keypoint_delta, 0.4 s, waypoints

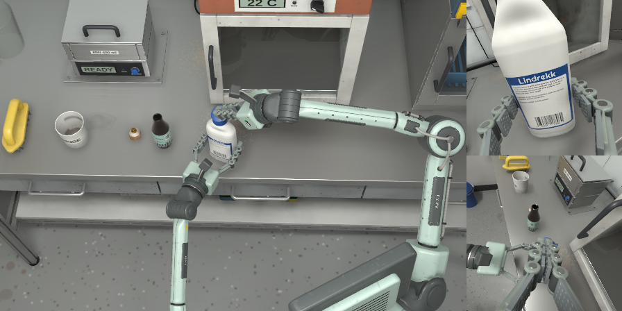R -76 1318 824, -64 67 38, 51 0 86, 0. L -80 1495 842, 41 17 89, 91 0 -42, 78. Camera 1565, -3 88 47, 100 4 0

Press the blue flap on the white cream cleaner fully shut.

R502514513498499497502499505 L500499499496499503504499499
